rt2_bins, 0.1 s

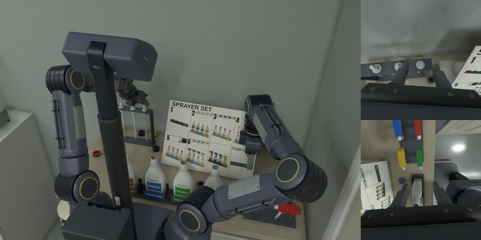R 298 -329 1137, 0 0 -100, -100 -4 0, 52. L 621 184 1103, 63 -11 -77, -17 -98 0, 52. Base. Camera -577 -304 1891, 80 20 -57, 24 -97 -1

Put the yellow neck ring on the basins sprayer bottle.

0 128 128 128 128 128 128 134 133 127 122 128 128 128 135 128 128 128
